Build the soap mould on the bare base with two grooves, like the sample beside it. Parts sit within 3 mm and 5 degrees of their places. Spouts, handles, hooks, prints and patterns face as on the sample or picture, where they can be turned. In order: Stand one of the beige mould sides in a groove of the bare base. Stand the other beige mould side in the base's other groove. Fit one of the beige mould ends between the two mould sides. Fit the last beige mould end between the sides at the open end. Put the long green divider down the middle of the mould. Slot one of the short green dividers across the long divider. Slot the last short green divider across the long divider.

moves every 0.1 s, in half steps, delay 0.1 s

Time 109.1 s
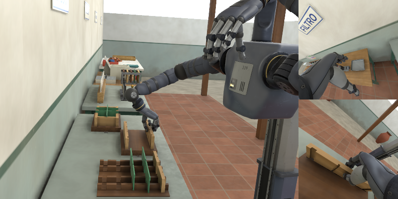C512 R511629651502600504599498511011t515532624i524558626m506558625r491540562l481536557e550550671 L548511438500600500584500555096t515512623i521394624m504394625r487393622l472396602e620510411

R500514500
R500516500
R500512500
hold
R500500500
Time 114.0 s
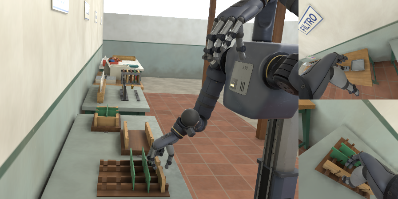C512 R521630539500600500401500490028t515526624i524569625m506568625r490540566l479539560e568605617 L548511438500600500584500555096t515512623i521394624m504394625r487393622l472396602e620510411

R501530498t500504500i500495500m500495500
R501522498500498500500t500504500i500495500m500495500
Rt500504500i500495500m500495500
Rt500504500i500495500m500495500
R500500500t500504500i500495500m500495500
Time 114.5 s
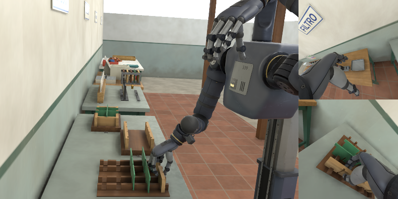C512 R522635539500600500401500489013t515532625i524560625m506560625r491540566l479539560e569605618 L548511438500600500584500555096t515512623i521394624m504394625r487393622l472396602e620510411

Ri500495500m500495500
Rt500502499i499499499m500499499
Rt500509497i499497498m500498498r500501499l500500499
Rt501515495i499495498m499495497r500500497l500500497
Rt501517495i499493498m499493497
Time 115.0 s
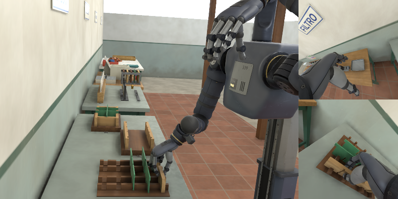C512 R522636539500600500401500489010t515534624i524558625m506559625r491540564l479539558e569605618 L548511438500600500584500555096t515512623i521394624m504394625r487393622l472396602e620510411

Rt502515495r500500497l501500497
Ri498492497r500500497l501501497
Rl502499500
Rl501499500
hold
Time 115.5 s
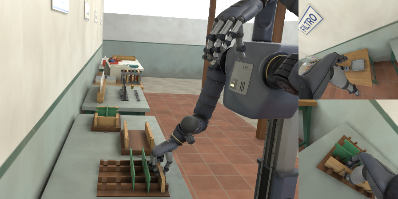C512 R522635539500600500401500489009t515534624i523558625m506558625r491540561l480538556e569605618 L548511438500600500584500555096t515512623i521394624m504394625r487393622l472396602e620510411

Rl501499501
hold
Rl501499501
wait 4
R500486500
R500468500
R500440500e482498487
R502420501e472498481
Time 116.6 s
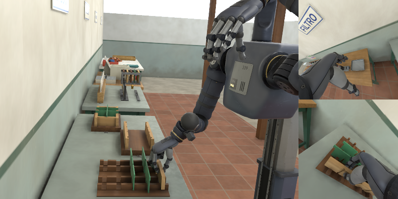C512 R522626539500600500401500489009t515534624i523558625m506558625r491540561l480537556e568604616 L548511438500600500584500555096t515512623i521394624m504394625r487393622l472396602e620510411

R500412503
R497420508500496500500
R489444526500484500500
R482472551501470498500
R473492581501456498500
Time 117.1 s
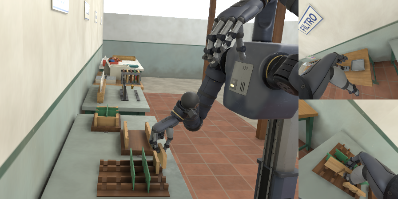C512 R519611545500600501403500477009t515534624i523558625m506558625r491540561l480537556e561602619 L548511437500600500584500555096t515512623i521394624m504394625r487393622l472396602e620510411

R466500601500444500500e492430665 L499498504
R463500613500438500500
R460500616498434499500
R462498615498434499500
R462498610498436499500
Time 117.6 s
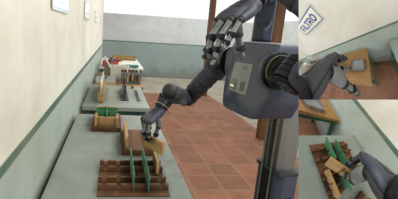C512 R509611577500600501436501423009t515534624i523558625m506558625r491540561l480537556e560572663 L548511438500600500584500555096t515512623i521394624m504394625r487393622l472396602e620510411

R463498606498440499500
R462498600498446499500
R464500597500448500500
R465500595500446500500
R466500594498444499500
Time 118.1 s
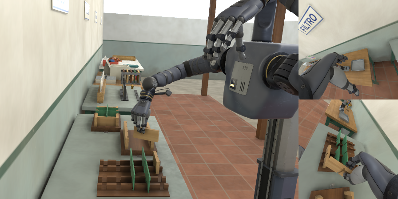C512 R499611604500600501482501402009t515534624i523558625m506558625r491540561l480537556e560544676 L548511438500600500584500555096t515512623i521394624m504394625r487393622l472396602e620510411

R472502585498448499500
R476504573500456500500
R484514547500470500500
R494520523500484500500
R501516506
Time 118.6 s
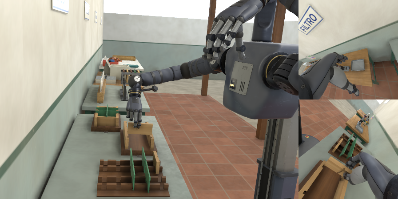C512 R494614618500600500510500401009t515534624i523558625m506558625r491540561l480537556e558550674 L548511438500600500584500555096t515512623i521394624m504394625r487393622l472396602e620510411

hold
hold
hold
R500500500501500498500
hold
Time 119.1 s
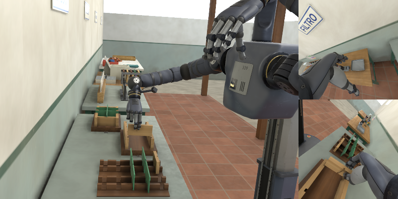C512 R494614618500600500511500401009t515534624i523558625m506558625r491540561l480537556e558550674 L548511438500600500584500555096t515512623i521394624m504394625r487393622l472396602e620510411

hold
hold
R500502500498498499500
R500506500497498498500
R499508502497498498500
R498508499497498498500
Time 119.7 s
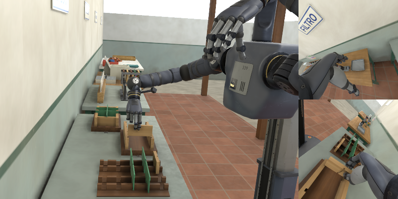C512 R494615618501600499512499401009t515534624i523558625m506558625r491540561l480537556e557552673 L548511438500600500584500555096t515512623i521394624m504394625r487393622l472396602e620510411

hold
R500500500
hold
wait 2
R500502500
R500504500500500497500
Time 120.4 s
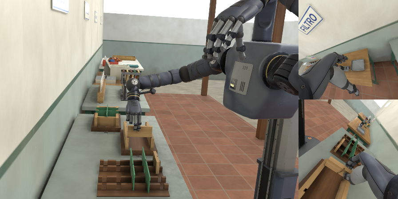C512 R494616618502600498512497401009t515534624i523558625m506558625r491540561l480537556e557553672 L548511438500600500584500555096t515512623i521394624m504394625r487393622l472396602e620510411

R500506500
R500508500
R502510501
R502508501
R500504500
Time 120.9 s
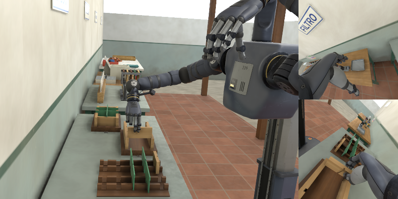C512 R494618618503600497512497401009t515534624i523558625m506558625r491540561l480537556e557555672 L548511438500600500584500555096t515512623i521394624m504394625r487393622l472396602e620510411

hold
R500500500
hold
R500502500
R500510500
R500518500502500501500
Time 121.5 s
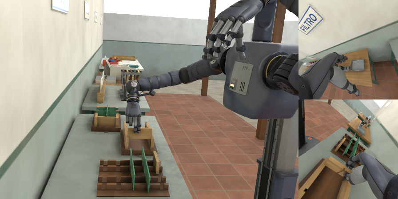C512 R494620618503600497512497401009t515534624i523558625m506558625r491540561l480537556e557556671 L548511438500600500584500555096t515512623i521394624m504394625r487393622l472396602e620510411

R500528500
R500534500
R502536501
R502532501
R500526500
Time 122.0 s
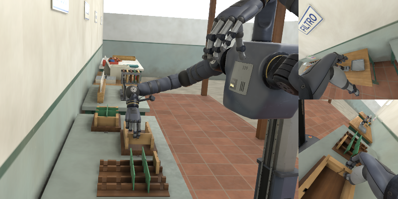C512 R494627618503600498512498401009t515534624i523558625m506558625r491540561l480537556e557560669 L548511438500600500584500555096t515512623i521394624m504394625r487393622l472396602e620510411

R500518500
R500508500
hold
hold
Rt501507498i499496499m500497499l500499500
R500498500t500501500i500499500m500499500l500500501
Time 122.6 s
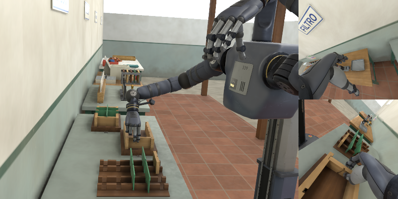C512 R494630618503600498512498401011t515533624i523559626m506559625r491540561l480537556e556562668 L548511438500600500584500555096t515512623i521394624m504394625r487393622l472396602e620510411

Rt500499500i500502500m500502500l500501500
R500496500t500498500i500503500m500503500l500501500
R500484500t500497500i500504500m500504500
R500470500t500492500i500508500m500508500r500500502l500500501
R502450497500504500500t500490500i500511500m500511500r500500503
R507440490500512500500r499501503l500501502
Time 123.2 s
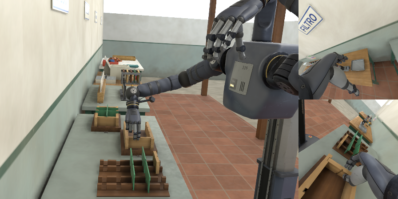C512 R494624618503600498511498401028t515525624i523568625m506568625r491540562l479537557e557558671 L548511438500600500584500555096t515512623i521394624m504394625r487393622l472396602e620510411

R516454474500530500500r499500503l500501502
R525476461500546500500t500498500l500501502
R530492453502556501500r500500502
R531498448502560501500
R529500447500558500500
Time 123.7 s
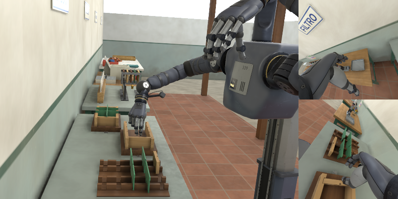C512 R501618608502600499469500405037t515521624i523573626m506572625r490540566l479539560e562542678 L548511438500600500584500555096t515512623i521394624m504394625r487393622l472396602e620510411

R526500452499550502500
R524500458499546502500e509504501
R525500457500546500500e527550499
R529502452500554500500e549606485
R531500448502564501500e562648463
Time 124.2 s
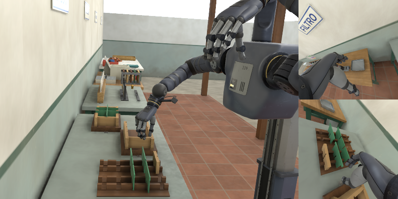C512 R508618595501600499430500428037t515521624i523573626m506572625r490540566l479539560e568550677 L548511438500600500584500555096t515512623i521394624m504394625r487393622l472396602e620510411

R532502444502572501500e560670432
R533504438503576502500e548672399
R528518442502568501500
R524536451503556500500
R516544470503534500500
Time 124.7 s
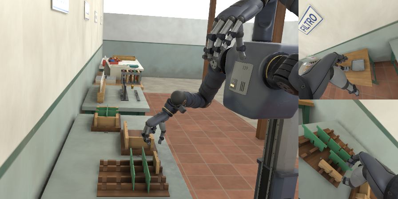C512 R517623579500600500401500486037t515521624i523573626m506572625r490540566l479539560e582589653 L548511438500600500584500555096t515512623i521394624m504394625r487393622l472396602e620510411

R508536486502514501500
R503522500
R502510501
R500502500
hold
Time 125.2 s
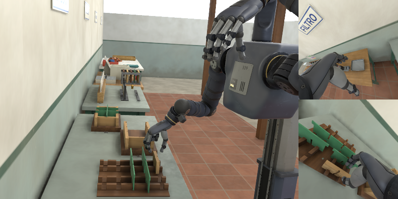C512 R517627578499600500401499489037t515521624i523573626m506572625r490540566l479539560e584593649 L548511438500600500584500555096t515512623i521394624m504394625r487393622l472396602e620510411

Rt500503500i500497500m500497500
R500506500t500505500i500495500m500495500
R500514500t500505500i500495500m500495500
R502526501t500504500i500494500m500495500
R500532500t500504500i500494500m500495500
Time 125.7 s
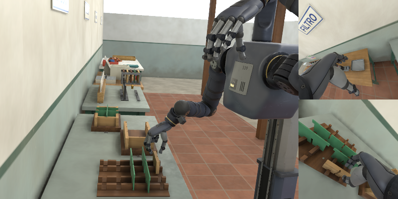C512 R518631578500600500401500489024t515527624i523566626m506566625r490540566l479539560e585593649 L548511438500600500584500555096t515512623i521394624m504394625r487393622l472396602e620510411

R501530498t500504500i500494500m500495500
R501522498t500504500i500494500m500495500
R500512500t500504500i500494500m500495500
Rt500504500i500494500m500495500
Rt500504500i500494500m500495500
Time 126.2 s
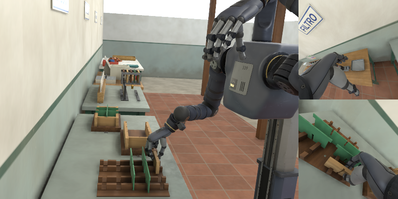C512 R517635578499600500401499489012t515531625i524558626m506558626r490540566l479539560e587593648 L548511438500600500584500555096t515512623i521394624m504394625r487393622l472396602e620510411

Rt499500500i500499499m500495500
Rt500505499i499496499m500498499
Rt501512496i499494497m500497497r500500498l500501498
Rt502518494i499491497m500494496r500500497l501500497
Rr500500497l501500497
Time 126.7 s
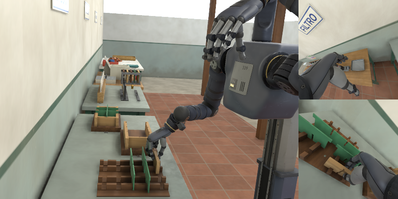C512 R517635578499600500401499489009t516533624i524557626m506557625r490540563l479539557e587593648 L548511438500600500584500555096t515512623i521394624m504394625r487393622l472396602e620510411

Rt501516495i498490497m500493497r500500497l501500497
Rr500500497
R501500498l501498500
Ri498492497l501499500
Rl501499501
Rl501499501
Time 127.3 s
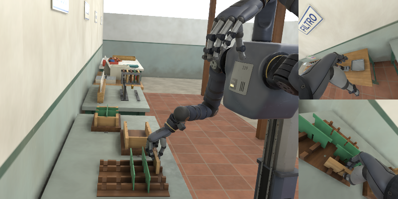C512 R518635578499600500401499489009t516533624i524557626m507557625r490540561l480536557e587593648 L548511438500600500584500555096t515512623i521394624m504394625r487393622l472396602e620510411

hold
Rl501499501
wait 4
R500486500
R500466500
R500436500e475496504
R502414501
R498408506500502500500
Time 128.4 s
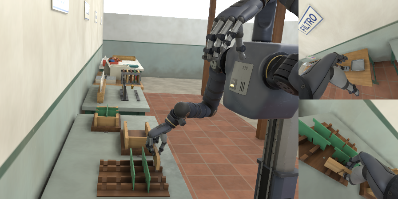C512 R518625578499600500401499489009t515533624i524557626m507557625r490540561l480536557e583593649 L548511438500600500584500555096t515512623i521394624m504394625r487393622l472396602e620510411

R496420512501506498500
R492450536501516498500
R484478565498528499500
R480492596500540500500
R479496614500550500500e537472538
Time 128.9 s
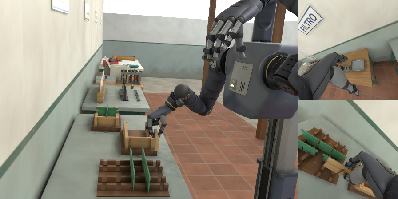C512 R515611591500600500400500510009t515533624i524557626m507557625r490540561l480536557e582590652 L548511438500600500584500555096t515512623i521394624m504394625r487393622l472396602e620510411

R476498625500554500500
R475500627500556500500
R472500627502556501500
R472500627502556501500
R474500628503556500500e506498502
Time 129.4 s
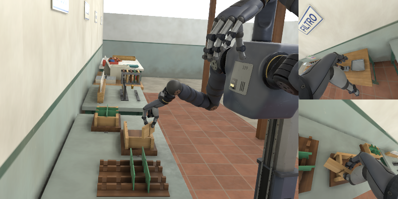C512 R508610626500600500418500558009t515533624i524557626m507557625r490540561l480536557e591586657 L548511438500600500584500555096t515512623i521394624m504394625r487393622l472396602e620510411

R474502628503556500500e493498503
R471500629502556501500e483502500
R472500627500556500500e474504499
R474500628500556500500e464500499
R474500625502556501500e457496502
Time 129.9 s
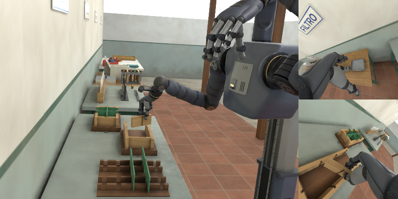C512 R501610660500600499458501591009t515533624i524557626m507557625r490540561l480536557e586586657 L548511438500600500584500555096t515512623i521394624m504394625r487393622l472396602e620510411

R476502612503550500500e454494502
R479506593503540500500e459492503
R487516561502526501500e474496502
R494522530502514501500
R499514509
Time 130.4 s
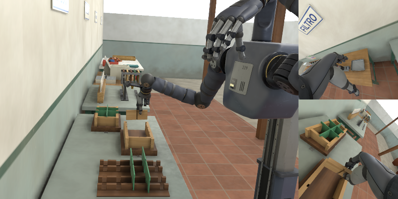C512 R496613681500600500489500599009t515533624i524557626m507557625r490540561l480536557e578585657 L547511438500600500584500555096t515512623i521394624m504394625r487393622l472396602e620510411

hold
R500500500
hold
hold
R502504501502502501500
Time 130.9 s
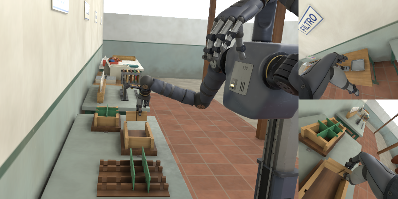C512 R496614682500600500489500599009t515533624i524557626m507557625r490540561l480536557e578585657 L548511438500600500584500555096t515512623i521394624m504394625r487393622l472396602e620510411

R503506500502504504500
R504508498502504504500
R501506498500504503500
R501504498500502503500
hold
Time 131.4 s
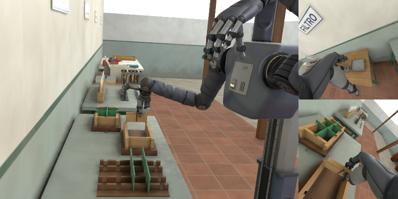C512 R496616681497600502492498600009t515533624i524557626m507557625r490540561l480536557e579587656 L548511438500600500584500555096t515512623i521394624m504394625r487393622l472396602e620510411

R500500500
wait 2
R500500500
R500502500
R500506500
R500508500
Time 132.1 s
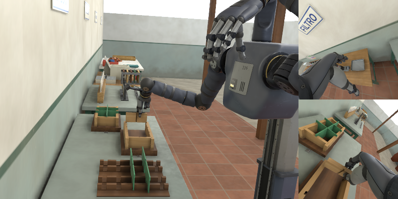C512 R496616682497600502492498600009t515533624i524557626m507557625r490540561l480536557e579587656 L548511438500600500584500555096t515512623i521394624m504394625r487393622l472396602e620510411

R500508500
R500508500
hold
hold
hold
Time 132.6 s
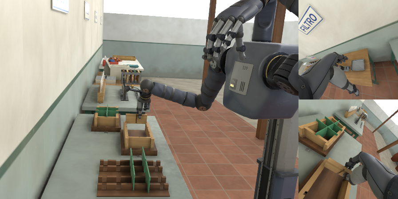C512 R496618682497600502492498600009t515533624i524557626m507557625r490540561l480536557e579587655 L548511438500600500584500555096t515512623i521394624m504394625r487393622l472396602e620510411

R501490498
R500484500
R500488503498500499500
R500496503498500496500
hold
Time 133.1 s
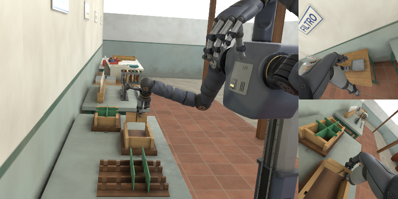C512 R496616682498600501492499600009t515533624i524557626m507557625r490540561l480536557e579587656 L548511438500600500584500555096t515512623i521394624m504394625r487393622l472396602e620510411

hold
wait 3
R500502500
R500504500500502500500
R501506498
R501508498
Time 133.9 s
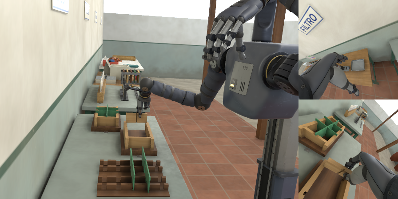C512 R496617682498600501493499600009t515533624i524557626m507557625r490540561l480536557e578587656 L548511438500600500584500555096t515512623i521394624m504394625r487393622l472396602e620510411

R500510500
R500510500
hold
hold
hold
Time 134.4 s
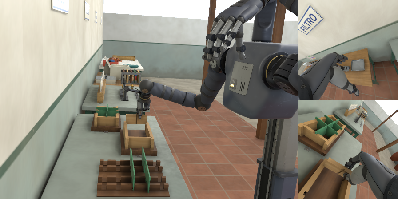C512 R496619682498600501493499600009t515533624i524557626m507557625r490540561l480536557e579587655 L548511438500600500584500555096t515512623i521394624m504394625r487393622l472396602e620510411

R502510501
R502520501
R501528498
R500534500499500502500
R500536500
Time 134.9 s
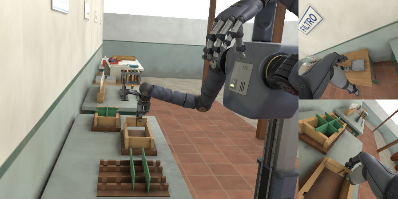C512 R497625682498600500493499600009t515533624i524557626m507557625r490540561l480536557e580589653 L548511438500600500584500555096t515512623i521394624m504394625r487393622l472396602e620510411

R500532500
R500524500
R500518500
R500508500
hold
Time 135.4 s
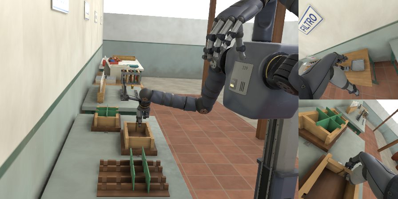C512 R497630682498600500493499600009t515533624i524556626m507557625r490540561l480536557e580590652 L548511438500600500584500555096t515512623i521394624m504394625r487393622l472396602e620510411

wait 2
Rt501508498i499496499m500496499
Rt501500500i500500501m500499500
R500500500t500499500i500501500m500501500
R500496500t500498500i500503500m500503500e500494507
R500486500t500497500i500504499m500504500
R500470500t500493499i500511499m500509499r500500501l500501501
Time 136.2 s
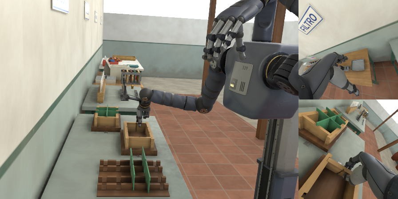C512 R497628682498600500493499600017t515529625i524561626m507561626r490540561l480536557e580589653 L548511438500600500584500555096t515512623i521394624m504394625r487393622l472396602e620510411

R500450493500498500500t500494500m500508500r500500502l499502502
R500438483500494500500t500497500i499506500m499506500
R499452460500486500500r500500502l500501502
R498476430501476498500t500501500r500500502
R497494403501466498500r500500502l500501501e514504498
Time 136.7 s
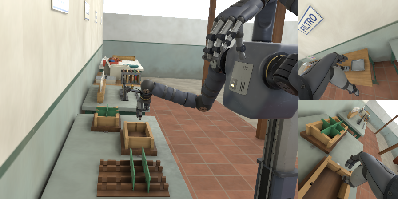C512 R496617670498600501479499598029t515525624i523569626m506569625r490540564l479538559e580589654 L548511438500600500584500555096t515512623i521394624m504394625r487393622l472396602e620510411

R495498384500458500500r500500502e512504496
R495500377498456499500e506506492
R496500376498456499500e498508489
R495500375498456499500e489508488
R495502375498456499500e483510486
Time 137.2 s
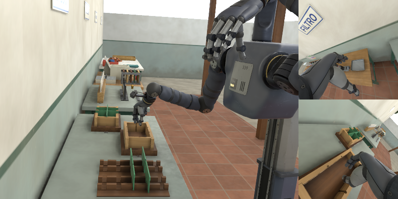C512 R495617636499600500442499581029t515525624i523569626m506569625r490540566l479539560e581590652 L548511438500600500584500555096t515512623i521394624m504394625r487393622l472396602e620510411

R494502376498456499500e475512483
R495500377498456499500
R496500376500454500500
R495500375500454500500
R495500375498456499500
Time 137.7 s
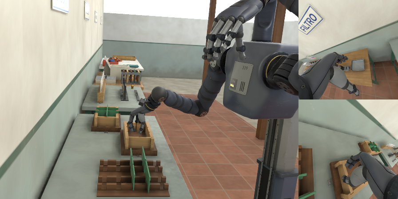C512 R494618606499600501415499553029t515525624i523569626m506569625r490540566l479539560e572594645 L548511438500600500584500555096t515512623i521394624m504394625r487393622l472396602e620510411

R495500377498456499500e455514459
R495500377500456500500e455512456
R495500377500456500500e456512448
R495502375498456499500e457510443
R495504377498456499500
